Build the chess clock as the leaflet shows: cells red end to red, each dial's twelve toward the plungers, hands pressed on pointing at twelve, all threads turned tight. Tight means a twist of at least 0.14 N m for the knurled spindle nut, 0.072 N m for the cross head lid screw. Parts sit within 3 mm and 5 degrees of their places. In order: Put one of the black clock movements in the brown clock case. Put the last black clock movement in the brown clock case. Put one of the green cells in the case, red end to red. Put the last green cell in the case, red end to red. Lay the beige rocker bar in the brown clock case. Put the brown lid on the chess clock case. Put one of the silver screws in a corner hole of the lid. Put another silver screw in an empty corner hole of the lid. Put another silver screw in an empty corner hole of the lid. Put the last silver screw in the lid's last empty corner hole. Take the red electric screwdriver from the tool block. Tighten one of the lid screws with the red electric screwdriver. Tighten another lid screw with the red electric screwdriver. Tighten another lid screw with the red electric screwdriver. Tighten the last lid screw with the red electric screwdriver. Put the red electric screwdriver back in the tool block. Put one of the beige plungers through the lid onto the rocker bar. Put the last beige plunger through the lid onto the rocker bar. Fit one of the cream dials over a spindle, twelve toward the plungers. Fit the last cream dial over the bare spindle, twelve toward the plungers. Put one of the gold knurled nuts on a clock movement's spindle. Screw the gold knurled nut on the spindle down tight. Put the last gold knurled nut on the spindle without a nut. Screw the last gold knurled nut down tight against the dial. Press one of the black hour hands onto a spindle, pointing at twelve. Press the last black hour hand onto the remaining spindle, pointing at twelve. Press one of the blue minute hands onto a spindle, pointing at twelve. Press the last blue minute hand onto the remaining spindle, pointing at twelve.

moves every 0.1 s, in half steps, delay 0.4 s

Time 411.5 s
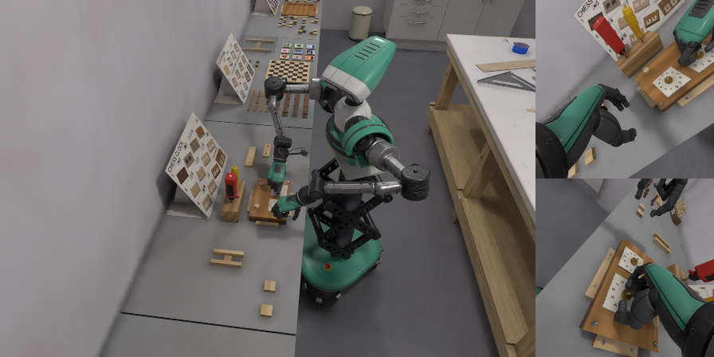C543 R513812564499600501501501400014t518527606i517568608m507543572r490541563l479539557e504742670 L518791506500600501597500477044t515483624i524423625m507423625r490460566l479461559e624726488

R502500499502394499500l501500501
R502502499502386499500
R501498497502382499500
R503498498503380501500e523494380
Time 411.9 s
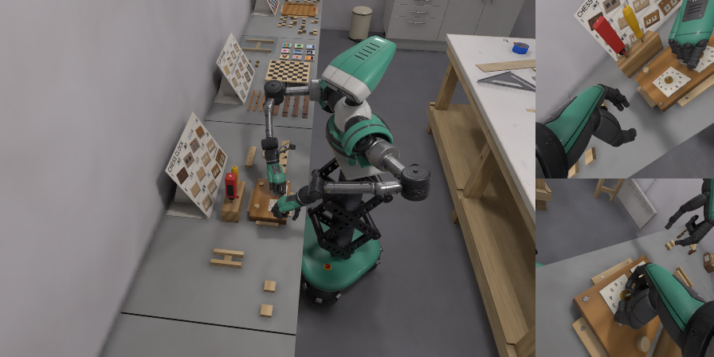C543 R513811564499600500558501418014t518527606i517568608m507544574r490540566l479539559e505751666 L518791506500600500597500477044t515483624i524423625m507423625r490460566l479461559e624726488

R504498500503384501500t500502501i500497500
R503498501503416501500t500505501i501495500
R500496500503454501500t499500500i501495500
R498498501504482502500i500495500
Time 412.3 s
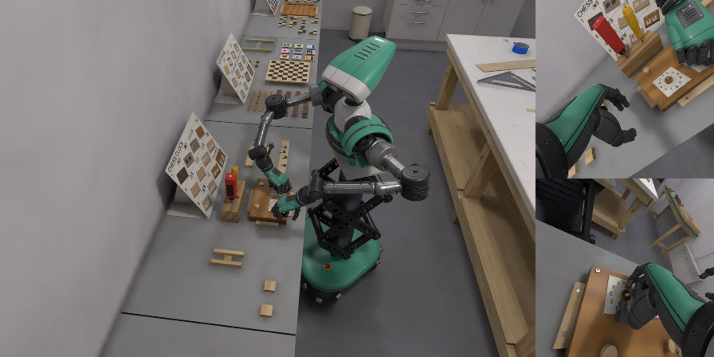C543 R514811563500600499599500488014t518527606i517568608m507544574r490540566l479539559e508756646 L518791506500600500597500477044t515483624i524423625m507423625r490460566l479461559e624726488

Rt500500499i500499500
Rt500504499i500498499m500500499r500500499
Rt501508498i501495497m500500497r500500497l500500497
Rt501510497i502492496
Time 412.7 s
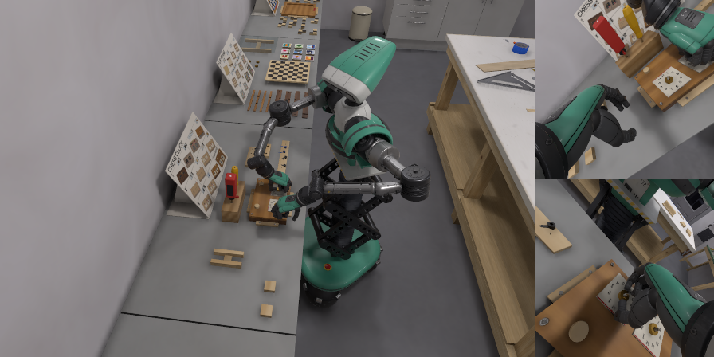C543 R514811563501600499598499519011t517527607i518562608m507544574r490540566l479539559e512755634 L518791506500600501597500476044t515483624i524423625m507423625r490460566l479461559e624726488

R501500502500504500500i501493497m500500497r500500497
R501502502498542501500t501509497i501492497m500500497r500500497l501501498e483502541
R500502500498586501500m500500497l501501498
R499504503498614501500m500500497r500500497l500501498e467510611
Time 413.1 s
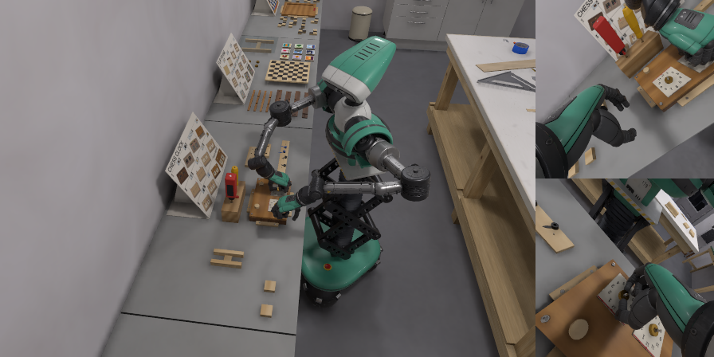C543 R513811563500600500598500519008t518529606i518561607m507544571r490540564l479540557e512755633 L518791506500600501597500477044t515483624i524423625m507423625r490460566l479461559e624726488

R499504503497620499500m500500497l500500498
R499504503497620499500t501508496m500500497r500501497l500500498e482494612
R499504503497616499500
R501502502497604499500m500500497r500501498l500501498
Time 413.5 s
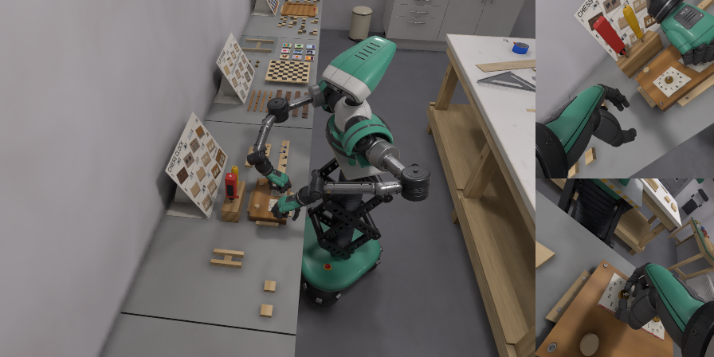C543 R513811563499600500595501469007t517530607i518561608m507544568r490540561l479541554e508755647 L518791506500600501597500476044t515483624i524423625m507423625r490460566l479461559e624726488

R502502503496592500500
R504502502497586499500m500501498r499501498
R504502502497584499500
R506502501497582499500
